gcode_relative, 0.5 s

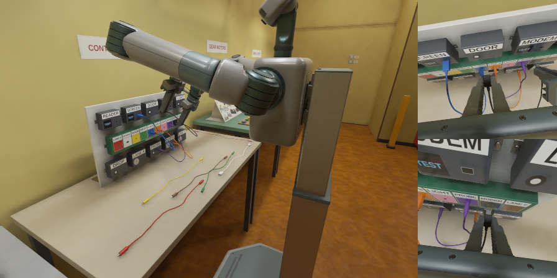R 654 -191 194, 50 0 -87, 0 -100 0, 17. L 619 -2 321, 50 0 -87, 1 -100 0, 17. Base. Camera -108 846 564, 45 -82 -35, -88 -48 1

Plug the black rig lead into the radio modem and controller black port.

T1 G91 G1 X8.4 Y-1.7 Z2.5 A0.1 B0.1 C0.5 S0.1
T2 G91 G1 X0.0 Y0.0 Z0.0 A0.0 B0.0 C0.0 S0.1
